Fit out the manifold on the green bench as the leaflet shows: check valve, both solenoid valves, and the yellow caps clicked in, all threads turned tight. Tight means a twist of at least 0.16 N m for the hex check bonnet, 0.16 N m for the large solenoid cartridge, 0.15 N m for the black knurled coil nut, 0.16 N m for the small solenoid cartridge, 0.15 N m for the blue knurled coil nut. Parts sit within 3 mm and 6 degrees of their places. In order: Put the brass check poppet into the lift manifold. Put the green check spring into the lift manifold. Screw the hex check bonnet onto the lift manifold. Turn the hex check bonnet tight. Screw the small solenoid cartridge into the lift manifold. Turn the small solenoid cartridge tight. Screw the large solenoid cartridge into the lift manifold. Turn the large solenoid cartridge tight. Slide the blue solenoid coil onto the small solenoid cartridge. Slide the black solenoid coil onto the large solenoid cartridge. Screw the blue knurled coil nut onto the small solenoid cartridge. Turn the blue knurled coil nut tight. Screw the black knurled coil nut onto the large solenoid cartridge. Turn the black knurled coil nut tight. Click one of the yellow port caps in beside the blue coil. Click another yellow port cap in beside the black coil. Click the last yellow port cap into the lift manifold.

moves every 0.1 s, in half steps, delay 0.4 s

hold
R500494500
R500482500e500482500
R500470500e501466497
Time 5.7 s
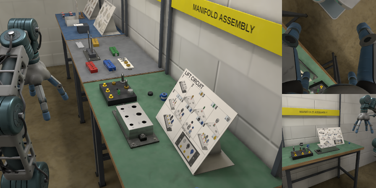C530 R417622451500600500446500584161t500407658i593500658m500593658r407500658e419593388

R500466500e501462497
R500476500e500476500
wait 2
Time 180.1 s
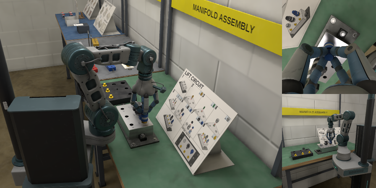C530 R511665509500600500400500500017t500483657i518500657m500519657r482500657e450588472

R498498501500624500500
R499498503500624500500
R499498503500624500500
R501498502500624500500
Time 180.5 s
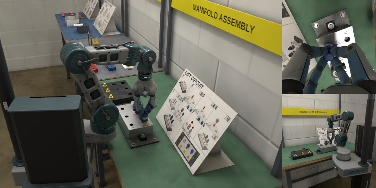C530 R511665509500600500438500578017t500483657i518500657m500519657r482500657e447589476

R501498502500622500500
R501498502500622500500e491502537
R501498502500624500500
R501498502500624500500
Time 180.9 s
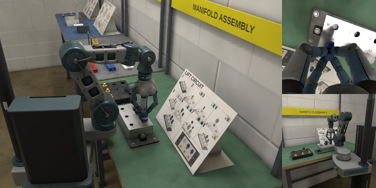C530 R511665509500600500523500597017t500483657i518500657m500518657r482500657e444590483

R501498502500624500500
R501498502500624500500
R501498502500624500500
R501498502500624500500e496498539
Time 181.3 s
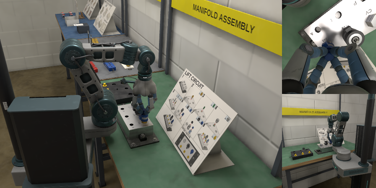C530 R511665509500600500590500543017t500483657i518500657m500518657r482500657e441591492

R500498500500622500500
R500498500500622500500
R500498500499624498500
R500498500499624498500
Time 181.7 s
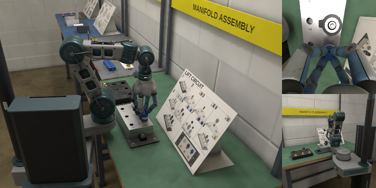C530 R511665509500600500590500456017t500483657i518500657m500518657r482500657e440591502

R500498500500624500500
R500498500500624500500e502494524
R500498500500624500500
R500498500499624498500t500511494i484500491m500484491r517500491
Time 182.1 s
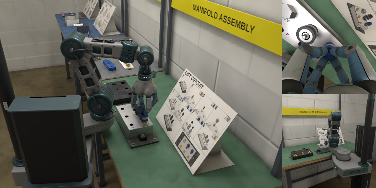C530 R511665509500600500522500402017t500483657i518500657m500518657r482500657e439590510

R500498500500624500500t500501500i501500500m500501500r501500500
R500498500500596500500t500498500i502500500m500502500r498500500
R500500500500548500500t500496500i504500500m500504500r496500500
R498500501t500493499i506500499m500506499r493500499
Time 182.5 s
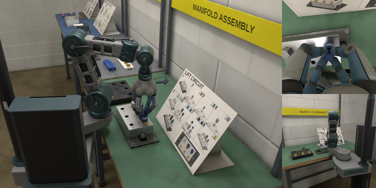C530 R511665509500600501437500422017t500483657i518500657m500518657r482500657e440589516

Rt500493500i506500500m500507500r493500499
Ri504500500m500503500r496500500
R500500500498492501500t500499500
R500500500500450500500
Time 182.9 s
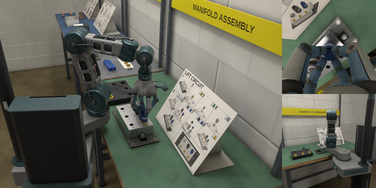C530 R511665509500600501406500467024t500479657i522500657m500522657r479500658e441588520

R500500500500404500500e497506479
R499500498500382500500
R499500498500378500500
R500500500500376500500
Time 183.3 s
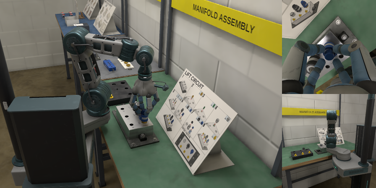C530 R511665509500600500408500461034t500474657i526500657m500526657r474500658e440588520

R500500500500376500500e498504467
R502500499500376500500
R502500499500376500500
R500500500500376500500
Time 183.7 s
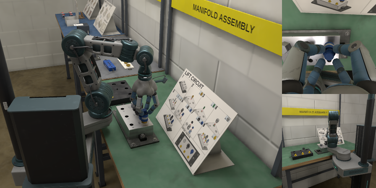C530 R511665509500600500468500405033t500474657i526500657m500526657r474500658e439589516

R498500501501378502500e502506458
R500500500501378502500
R500498500500376500500
R500500500500376500500
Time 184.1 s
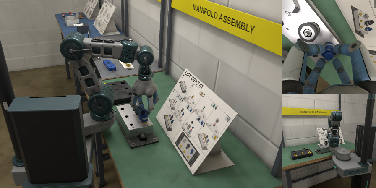C530 R511665509500600500554499416033t500474657i526500657m500526657r474500658e439590509

R500500500500376500500
R500500500500378500500e513498452
R500500500500378500500
R500500500500376500500
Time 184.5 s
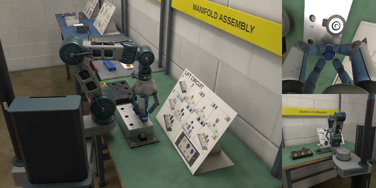C530 R511665509500600500600500490033t500474657i526500657m500526657r474500658e440591500

R500500500501376502500
R500500500500378500500
R500500500500378500500
R500498500500376500500
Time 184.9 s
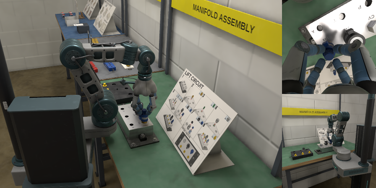C530 R511665509500600500570500572033t500474657i526500657m500526657r474500658e441591490

R500498500500376500500
R500500500500378500500
R500500500500378500500
R500500500500376500500
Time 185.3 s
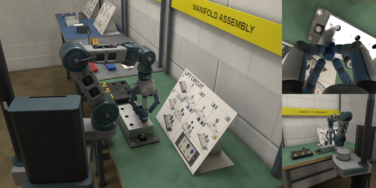C530 R511665509500600500487500599033t500474657i526500657m500526657r474500658e444590482

R500500500500376500500t500504500i495500500m500496500r505500500
R500500500502378499500
R500500500502386499500t500504500m500496500r505500500
R499500498500426500500t500504500i495500500m500496500r506500500
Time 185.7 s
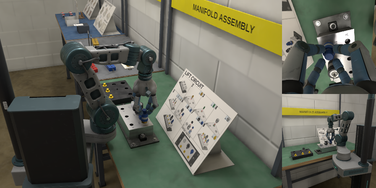C530 R511665509500600500415500552033t500474657i526500657m500526657r474500658e448589476

R500500500500472500500t500504500i495500500m500496500r505500500
Rt500504500i495500500m500496500r503500500
Rt500501500i499500499m500500501r502500499
Rt500507496i487500493m500488494r514500493
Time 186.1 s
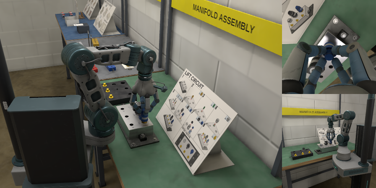C530 R511665509500600500404500472025t500478657i522500657m500522657r479500658e450588471

R500500500500526500500t500515491i476500486m500476486r526500485
R500500500500574500500t500520487i468500479m500469479r533500478
R500500500500610500500t500519489i469500480m500470481
R500498500500622500500r532500479e490506515
R500498500500624500500
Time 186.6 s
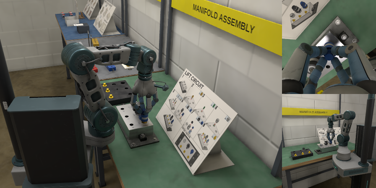C530 R511665509500600500406500467020t500481657i520500657m500520658r481500658e451588471

R500498500500624500500
R498498501500624500500
R498498501500624500500
R500498500498624501500
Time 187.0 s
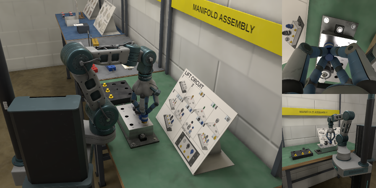C530 R511665509500600500406500533017t500483656i518500657m500518656r482500657e449589474

R500498500499624503500
R500498500500624500500
R500498500500624500500
R501498502500622500500
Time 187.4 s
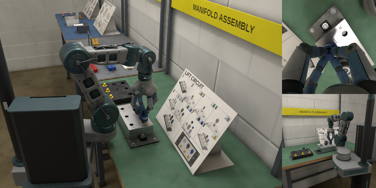C530 R511665509501600501467500594017t500483656i518500657m500518656r482500657e445590479

R501498502500622500500
R501498502500624500500
R501498502500624500500e493498538
R501498502500624500500
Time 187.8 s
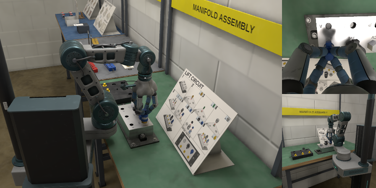C530 R511665509500600500554500584017t500483656i518500657m500518656r482500657e442591487

R500498500500622500500
R501498502500622500500
R500498500500624500500
R500498500500624500500
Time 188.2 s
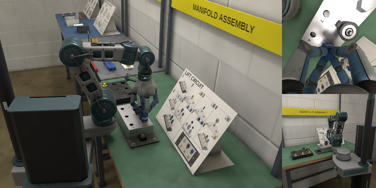C530 R511665509500600500599500511017t500483656i518500657m500518656r482500657e440591496

R500498500500624500500e500496534
R500498500500624500500
R500498500500624500500
R500498500500622500500t500517491m500470481
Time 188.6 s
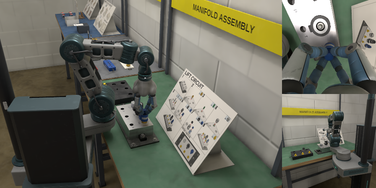C530 R511665509500600500570500429017t500483656i518500657m500518656r482500657e439590506

R500498500500622500500
R500498500500624500500t500509496i484500492m500484492r517500491
R500498500498624501500t500501500i501500500m500501500r501500500e501498518
R500498500498596501500t500498500i502500500m500502500r498500500
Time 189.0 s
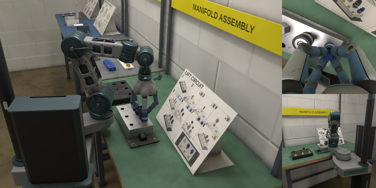C530 R511665509500600500488500401017t500483656i518500657m500518656r482500657e440589513

R500500500500548500500t500496500i504500500m500504500r496500500
R500500500499514498500t500496499i503500499m500503499r496500499
hold
Ri503500500m500502500r496500500
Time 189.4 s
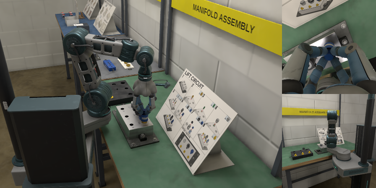C530 R511665509500600500415500447019t500482656i519500657m500519657r482500658e440588519

R500500500500492500500t500498501m500502501
R500500500500460500500t500498501i502500501m500502501
R500500500500424500500t500498501
R499500498500404500500
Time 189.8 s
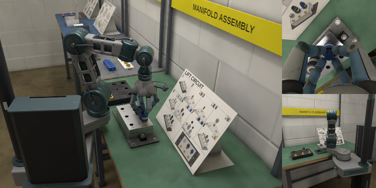C530 R511665509500600500406500467027t500477656i523500657m500523656r477500657e440588520

R499500498500400500500t500499501i501500500m500501500
R498500501500400500500e499504473
R500500500500400500500
R500500500500402500500
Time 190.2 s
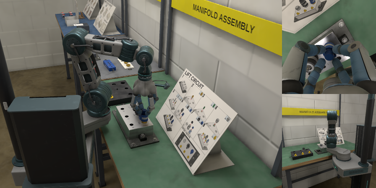C530 R511665509500600500418500442030t500475657i525500657m500525657r475500658e440588519

R500500500500402500500t500505500i495500500m500496500r505500500
R500500500500400500500
R502500499500408500500t500506500m500496500r505500500
R500500500501442502500t500506500i495500500m500496500r505500500e503502476
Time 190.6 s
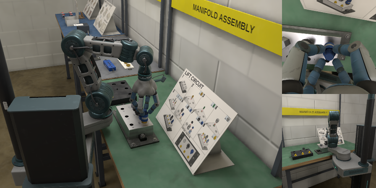C530 R511665509500600500478500403032t500474658i526500657m500526657r474500658e439589514

R498500501501478502500t500506500i495500500m500496500r505500500
R500500500500496500500t500500499i495500500m500496500r500500499
R500500500t500505497i494500497m500494497r507500496
Rt500514492i482500490m500482490r520500489
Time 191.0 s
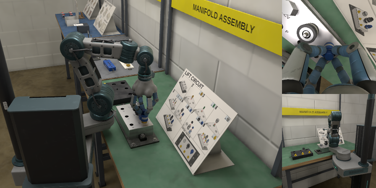C530 R511665509501600500546500411024t500479658i522500657m500522657r479500658e439590509

Rt500521489i472500482m500472483r531500482
R500498500500520500500t500522488i470500480m500470481r532500480
R500498500500556500500m500470481
R500498500500584500500t500521488
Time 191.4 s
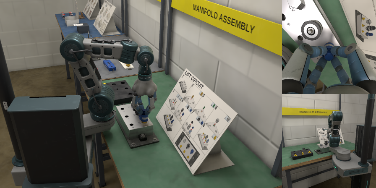C530 R511665509500600500555500416020t500481658i519500658m500520658r480500658e439590507

R499498498500592500500
R499498498500594500500
R500498500500594500500
R500498500500594500500
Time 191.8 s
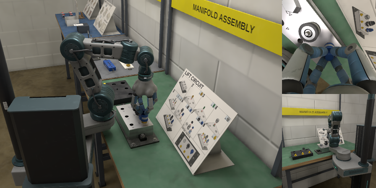C530 R511665509500600500539500408017t500483657i518500657m500519657r482500657e439590509

R499498498500594500500
R499498498500590500500
R498498501498586501500
R498498501498576501500e499498507
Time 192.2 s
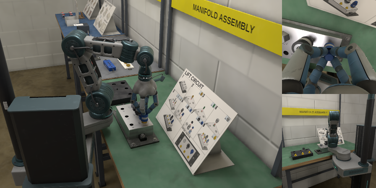C530 R511665509500600500472500404017t500483657i518500657m500519657r482500657e440589515

R498498501500560500500
R497498499500540500500
R497498499500522500500
hold
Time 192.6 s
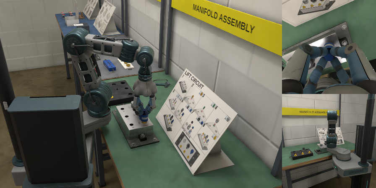C530 R511665509500600500420500440017t500483657i518500657m500519657r482500657e440588519

hold
Rt500516491i476500486m500477486r524500486
Rt500506497i492500496m500492496r508500496
Rt500499500i501500500m500501500r499500500
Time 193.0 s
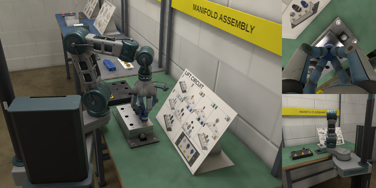C530 R511665509500600500406500465017t500483657i518500657m500519657r482500657e440588520

Rt500497500i503500500m500503500r497500500
R500498500t500495500i504500500m500505500r495500500
R500498500t500493500i506500500m500507500r493500500
Rm500504500r495500500
Rt500497500i503500500
hold
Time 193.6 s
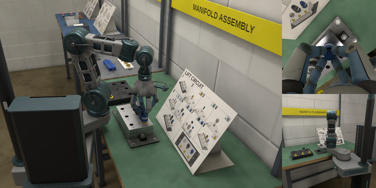C530 R511665509500600500406500467023t500480657i521500657m500521657r479500657e440588520

hold
R500478500500498500500t500496500i505500500m500505500r496500500
R501458506500494500500
R504458528500476500500i504500500r496500500
R505472554500452500500
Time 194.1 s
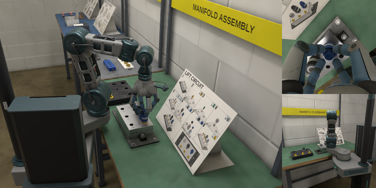C530 R511665509500600500406500467033t500474657i526500657m500526657r474500657e440588520

R510492586500424500500
R513508607500402500500
R513520611500388500500
R510526606502384499500e536494494
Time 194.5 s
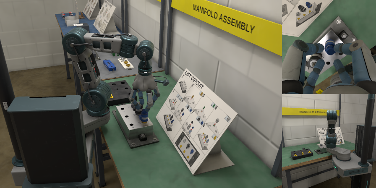C530 R511659511500600500408500460041t500470657i530500657m500530657r471500657e439588520

R511526599502382499500e542494498
R512526596502382499500e547496506
R512528594502382499500
R511528592503382501500
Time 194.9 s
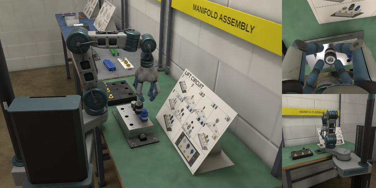C530 R513659532500600499452499412042t500470657i530500657m500531657r469500657e443587519

R510526590503382501500
R510528590502382499500
R511530592502382499500
R512530594503382501500
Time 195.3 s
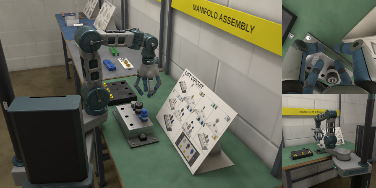C530 R516665552500600499535499406042t500470657i530500657m500531657r469500657e453586520

R513534598503384501500
R513538602502384499500
R511544603502390499500
R512548596502402499500
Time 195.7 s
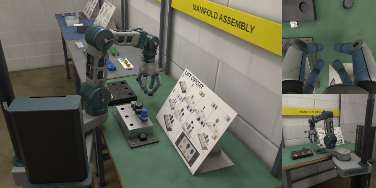C530 R518670571500600499594500465042t500470657i530500657m500531657r469500657e463587528

R510546572502428499500
R506538545502454499500
R503522519504478500500
hold
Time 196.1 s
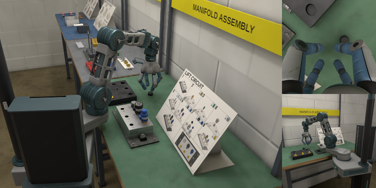C530 R520678592500600499589501546042t500470657i530500657m500531657r469500657e474592541

hold
hold
hold
R502512499
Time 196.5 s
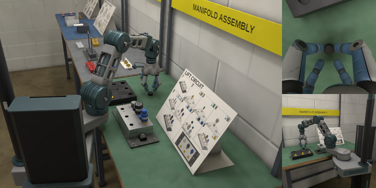C530 R521686603500600500565500576042t500470657i530500657m500531657r469500657e479598550

R502524499
R500532500
R500532500t500505500i495500500m500496500r504500500
R500526500
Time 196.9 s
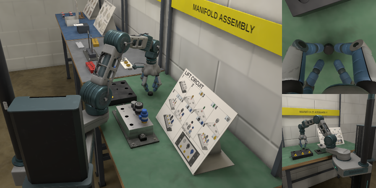C530 R521686603500600501565500576042t500470657i530500657m500531657r469500657e479598549

R500518500t500505500i495500500m500496500r504500500
R500508500t500505500i495500500m500496500r505500500
Rt500505500i495500500m500496500
R500500500t500505500i495500500m500496500r504500500
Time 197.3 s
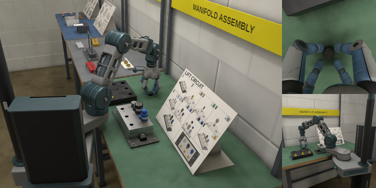C530 R522692603500600501565500576041t500471657i530500657m500530657r470500657e480599550

Rt500503500i495500500m500496500r505500500
Rt500502499i497500499m500498499r502500499
Rt500505497i492500496m500493497r507500497
Rt500509495i487500493m500488494r512500494
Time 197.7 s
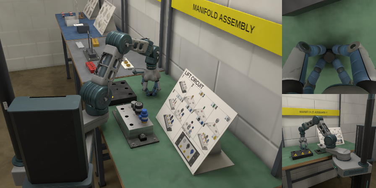C530 R522694603500600501565500576029t500477658i524500658m500525657r475500657e481600551

R499488498499494498500t500509496i486500493m500486494r514500494
R497466495499484498500t500507497i488500495m500489495r511500495
R494444481500466500500t500505498i491500496m500491496r509500496
R491432459498444501500
